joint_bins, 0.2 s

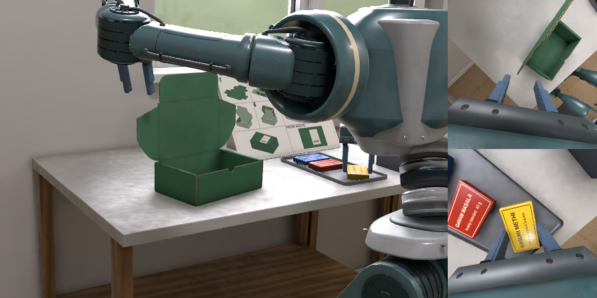R joints 69 82 -93 112 79 -70 83, 354 -401 25, -1 0 -100, -78 -62 1, 57. L joints 98 37 -85 74 102 -86 -28, 574 177 264, 11 -28 -95, -92 -40 1, 50. Torso joints 329. Base. Camera -579 1004 465, 70 -67 -23, -69 -73 3

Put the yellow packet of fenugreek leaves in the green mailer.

129 129 129 129 129 126 128 125 128 128 128 128 128 128 128 115 128 128 128 128
